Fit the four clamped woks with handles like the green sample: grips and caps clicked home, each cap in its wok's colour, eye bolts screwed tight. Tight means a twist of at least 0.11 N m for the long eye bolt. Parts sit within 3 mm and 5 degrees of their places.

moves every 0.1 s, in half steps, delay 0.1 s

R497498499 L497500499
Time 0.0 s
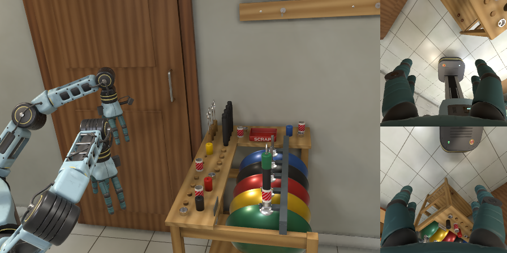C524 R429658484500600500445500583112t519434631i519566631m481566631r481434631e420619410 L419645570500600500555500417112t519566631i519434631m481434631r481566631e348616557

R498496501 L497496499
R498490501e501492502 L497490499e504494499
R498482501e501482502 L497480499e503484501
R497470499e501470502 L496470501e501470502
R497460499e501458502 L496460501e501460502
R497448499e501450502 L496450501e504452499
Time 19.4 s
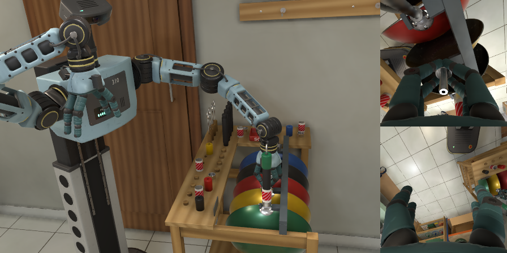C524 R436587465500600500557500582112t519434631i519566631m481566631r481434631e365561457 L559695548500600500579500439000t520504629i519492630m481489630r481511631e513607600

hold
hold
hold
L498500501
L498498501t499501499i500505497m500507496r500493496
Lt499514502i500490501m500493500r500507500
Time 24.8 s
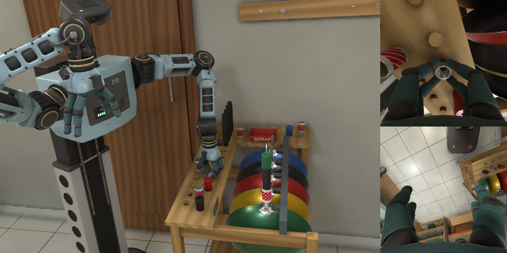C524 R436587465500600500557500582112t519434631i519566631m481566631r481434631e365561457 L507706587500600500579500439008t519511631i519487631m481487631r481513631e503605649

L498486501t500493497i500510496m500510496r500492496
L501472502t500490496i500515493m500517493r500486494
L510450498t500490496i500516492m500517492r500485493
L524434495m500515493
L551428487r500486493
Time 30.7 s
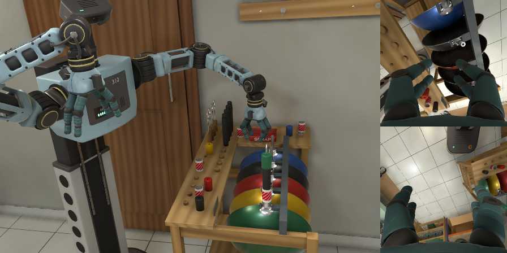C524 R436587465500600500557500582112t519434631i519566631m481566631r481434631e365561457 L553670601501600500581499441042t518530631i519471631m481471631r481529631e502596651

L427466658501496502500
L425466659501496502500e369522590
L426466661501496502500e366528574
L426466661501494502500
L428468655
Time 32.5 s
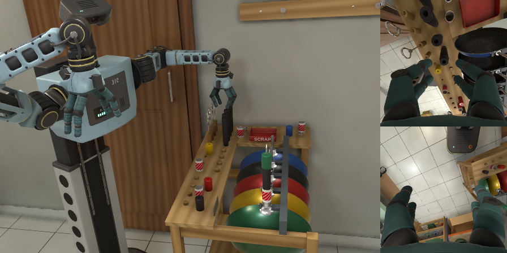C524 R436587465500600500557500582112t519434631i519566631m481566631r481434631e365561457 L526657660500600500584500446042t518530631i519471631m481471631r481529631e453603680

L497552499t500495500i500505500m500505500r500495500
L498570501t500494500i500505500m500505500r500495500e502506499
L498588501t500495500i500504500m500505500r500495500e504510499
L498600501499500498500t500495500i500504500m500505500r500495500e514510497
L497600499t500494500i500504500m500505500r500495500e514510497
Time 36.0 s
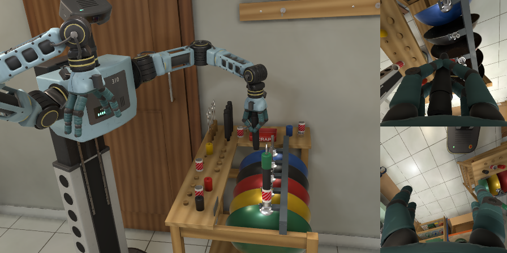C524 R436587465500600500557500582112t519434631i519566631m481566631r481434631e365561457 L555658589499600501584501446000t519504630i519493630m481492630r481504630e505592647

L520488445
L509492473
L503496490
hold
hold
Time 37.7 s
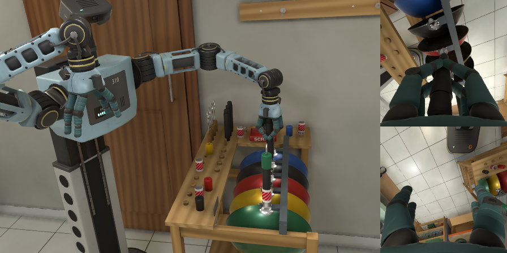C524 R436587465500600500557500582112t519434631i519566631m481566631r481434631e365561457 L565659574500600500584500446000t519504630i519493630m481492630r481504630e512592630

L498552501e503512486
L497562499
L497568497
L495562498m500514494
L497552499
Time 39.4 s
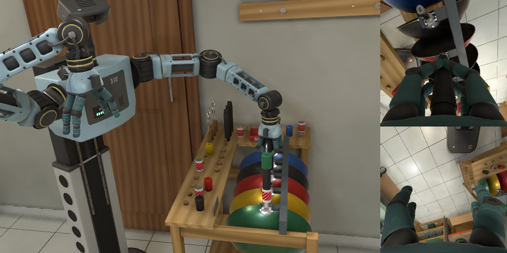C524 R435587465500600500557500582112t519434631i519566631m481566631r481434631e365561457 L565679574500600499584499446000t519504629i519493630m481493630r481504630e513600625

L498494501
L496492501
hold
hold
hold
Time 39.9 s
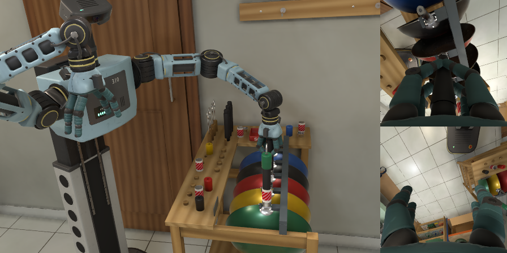C524 R436587465500600500557500582112t519434631i519566631m481566631r481434631e365561457 L565679574500600500584500446000t519504629i519493630m481493630r481504630e513599626

L498496501t499492497i500514493m500513494
L498498501t499499499i500507496m500506497r500495497
Lt499512501i500493500m500492500r500510500
Lt499520501i500483501m500483501r500520501
L498488501t499520501i500481501m500482501r500521501
L498472501i500485501r500516501
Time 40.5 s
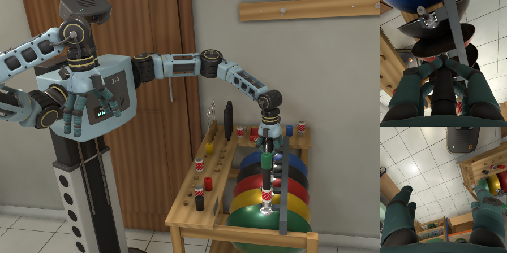C524 R435587465500600500557500582112t519434631i519566631m481566631r481434631e365561457 L565679574500600500584500446011t519515631i519487630m481487630r481512630e513599626

L498438501t500504500i500493500m500494500r500507500
L498406501i500498500m500498500r500502500
L496380501
L497372503i500501500r500499500
L495394515
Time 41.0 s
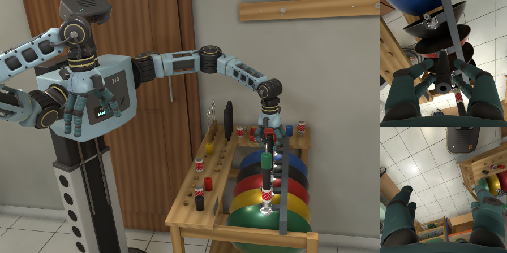C524 R436587465500600500557500582112t519434631i519566631m481566631r481434631e365561457 L565666574500600500584499446036t518526631i519474631m481474631r481526631e513594629

L494428536503502501500
L492474569502506499500
L490510602504508499500
L486536633504512499500
L485548651504512499500
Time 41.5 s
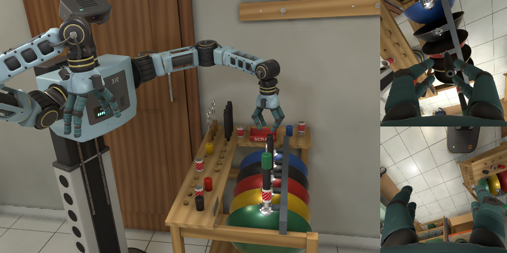C524 R436587465500600500557500582112t519434631i519566631m481566631r481434631e365561457 L564653583501600500583499444035t518526631i519474631m481474631r481526631e510591638

L482554661504514499500
L481556665503514497500
L481554665505514496500
L481554665505514496500
L483554665506514498500
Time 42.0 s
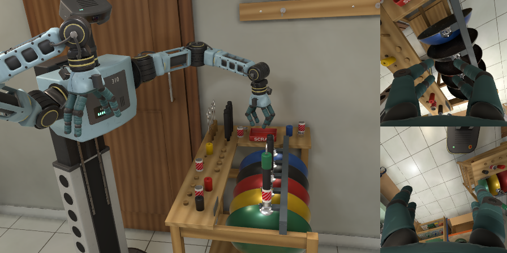C524 R436587465500600500557500582112t519434631i519566631m481566631r481434631e365561457 L561663615503600502577499436035t518526631i519474631m481474631r481526631e497595658

L483556665506512498500e438518551
L483554665505512496500e442516543
L481554665505512496500e447516535
L481554665505514496500e455514528
L481556665505514496500
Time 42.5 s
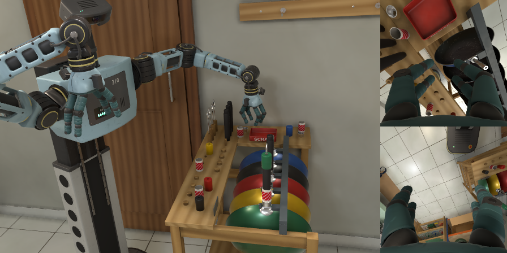C524 R436587465500600500557500582112t519434631i519566631m481566631r481434631e365561457 L558675649506600505571499430035t518526631i519475631m481474631r481526631e485599669

L481556665505514496500
L482554663505514496500
L484548649505512496500
L486540632505510496500
L490528598503508497500
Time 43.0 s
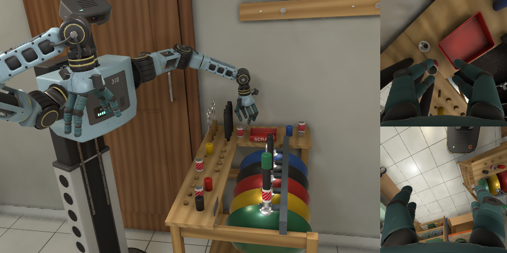C524 R436587465500600500557500582112t519434631i519566631m481566631r481434631e365561457 L555687683508600506564500423035t518526631i519475631m481474631r481526631e481600671

L493518567
L498508535
hold
hold
L497498499502500499500
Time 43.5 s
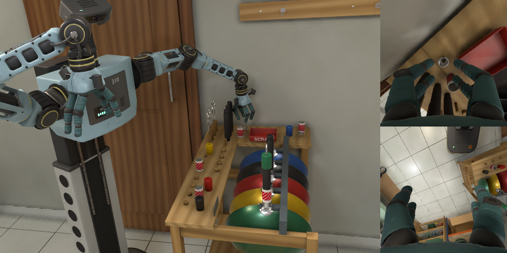C524 R436587465500600500557500582112t519434631i519566631m481566631r481434631e365561457 L554691697509599507561500421035t518526631i519475631m481474631r481525631e485601668

L497498499
hold
hold
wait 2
L497496499
hold
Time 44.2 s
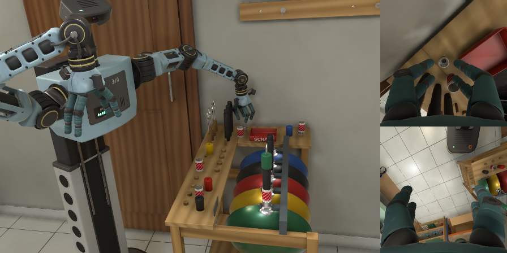C524 R436587465500600500557500582112t519434631i519566631m481566631r481434631e365561457 L554691697509599507561500421035t518526631i519475631m481474631r481525631e485601668

hold
hold
L497510499t500495500i500506500m500505500r500496500
L497526499
L497554499t500495500i500506500m500505500r500496500
L497574499t500495500i500504500m500505500r500496500e552530450
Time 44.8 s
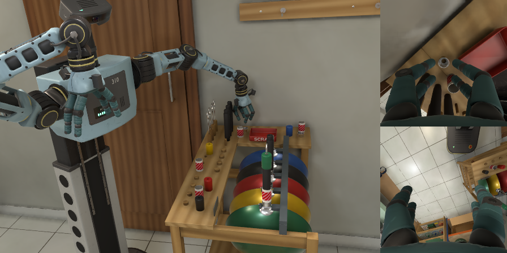C524 R436587465500600500557500582112t519434631i519566631m481566631r481434631e365561457 L554693697509599507561500421028t518522631i519478631m481477631r481523631e486601667

L498570501r500496500
L496552500t500496499i500507498m500506498r500494499
L497528499499500498500t500499500i500501500m500501500r500498500
L496510500
hold
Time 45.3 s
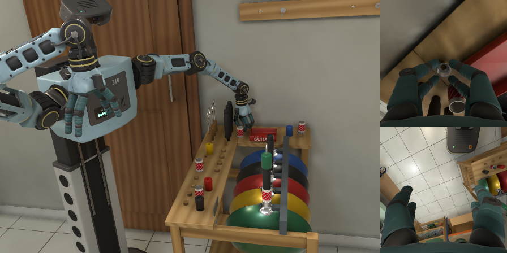C524 R436587465500600500557500583112t519434631i519566631m481566631r481434631e365561457 L553705697509599507561500421016t518517630i519485630m481484630r481517630e494606660

hold
hold
Lt500495500i500505500m500505500r500496500
hold
Lt500495500i500505500m500505500r500496500
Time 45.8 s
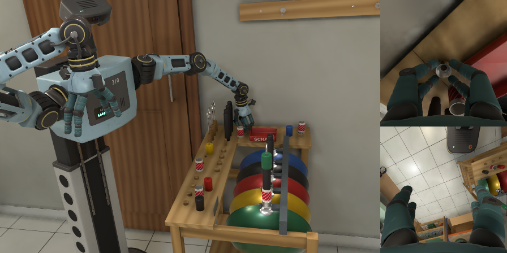C524 R436587465500600500557500582112t519434631i519566631m481566631r481434631e365561457 L553705696510599507561500420016t518516631i519484631m481483631r481517631e494607659

Lt500495500i500505500m500505500r500496500
Lt500501500i500501500m500499500r500496500
Lt500498499i500504498m500504498r500497499
Lt500494497i500510495m500510496r500492496
Lt500489496i500515493m500516493r500487494
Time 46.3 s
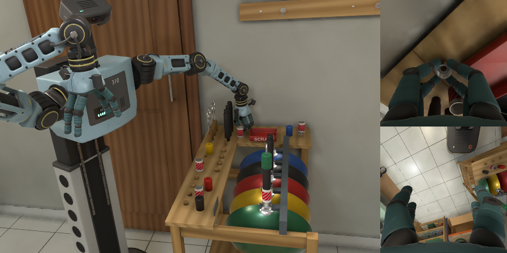C524 R436587465500600500557500582112t519434631i519566631m481566631r481434631e365561457 L553705696510599507561500420008t518513631i519488631m481486631r481513631e494607659

L497496499t500490496i500515493m500516493r500486493
L497484499
L497470499m500513494
L499450487
L505434473
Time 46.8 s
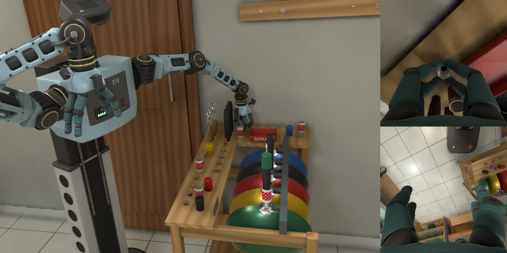C524 R436587465500600500557500582112t519434631i519566631m481566631r481434631e365561457 L553704696510599507561500420001t519509630i519492630m481490630r481511630e493605661

L514432441e457470538
L523436414500500500500e468478527
L533438383499500503500e484484515
L537434362e500488504
L541432350
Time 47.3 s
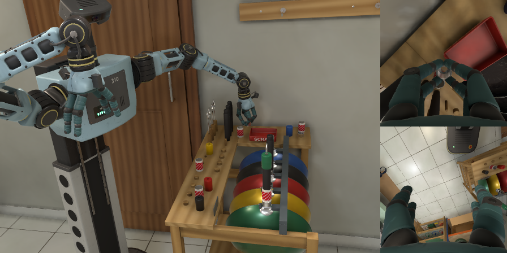C524 R436587465500600500557500582112t519434631i519566631m481566631r481434631e365560457 L557691684509599507561500421000t519508630i519492630m481490630r481511630e486600668

L540430346499500503500
L539430344
L539430344
L541432343496500501500e551498453
L539434348e555498443
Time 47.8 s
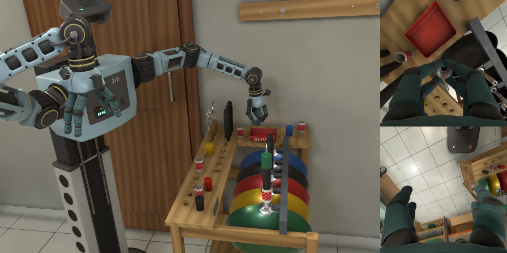C524 R436587465500600500557500582112t519434631i519566631m481566631r481434631e365561457 L566677653508599506561500421000t519508630i519492630m481490630r481511630e491598664

L534440365497500503500t499495497i500511495m500512495r500489495e553498442
L528448387t499497499i500508497m500508497r500492497e545494444
L519464420t499496498i500509496m500509496r500491496e534498455
L509478452
L504488477
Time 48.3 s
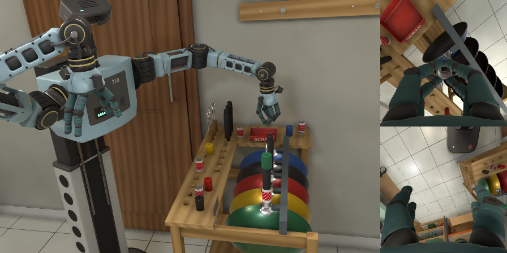C524 R436587465500600500557500583112t519434631i519566631m481566631r481434631e365561457 L573666626506600505561500421000t519509630i519492630m481490630r481512630e500597654

hold
hold
hold
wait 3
L499506503
L500516504
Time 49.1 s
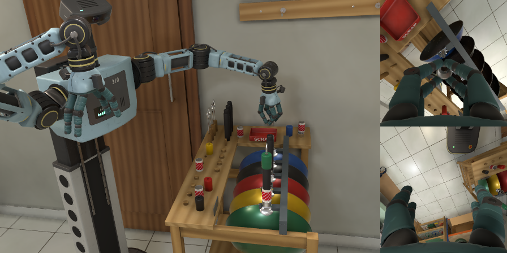C524 R436587465500600500557500582112t519434631i519566631m481566631r481434631e365561457 L574665623506600505561500421000t519508629i519492630m481490630r481512630e502597652

L505542509
L511564511
L510572509
L505566509t499495498i500510495m500511495r500489495
L501560504t499494497i500512494m500512494r500487494
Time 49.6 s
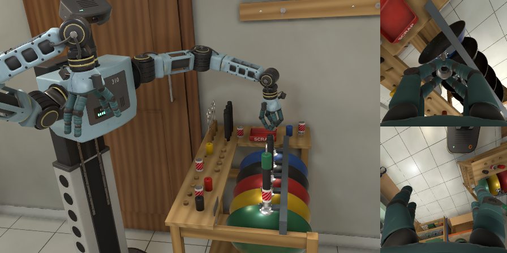C524 R436587465500600500557500582112t519434631i519566631m481566631r481434631e365561457 L576674625506600505561500421000t519508629i519492630m481490630r481512630e503599649

L499560503t499493497m500513494r500486494
L498568501
L498572501
L497568499
L497554499
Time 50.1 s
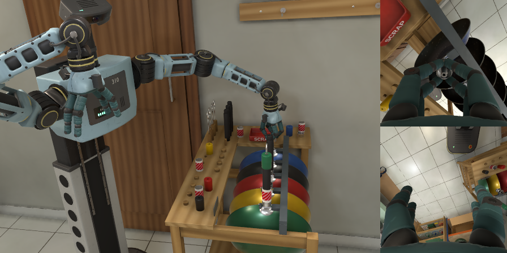C524 R436587465500600500557500582112t519434631i519566631m481566631r481434631e365561457 L576688625506600505561500421000t519508629i519492629m481491630r481511630e506604645

L496536501
L496518500
hold
L498500501
L498500501
